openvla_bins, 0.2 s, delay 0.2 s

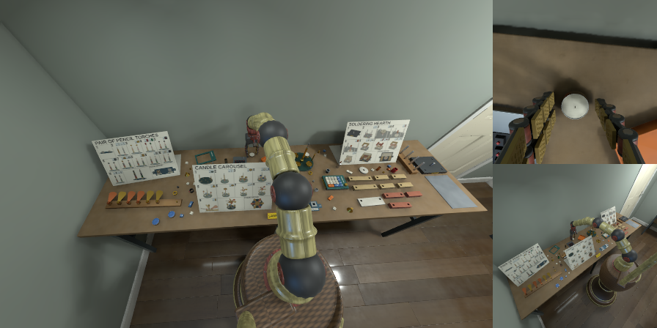R 41 -81 1206, 0 61 79, 98 -16 12, 56. Base. Camera 937, 0 -61 -79

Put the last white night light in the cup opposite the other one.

128 128 128 128 128 128 61 128 128 128
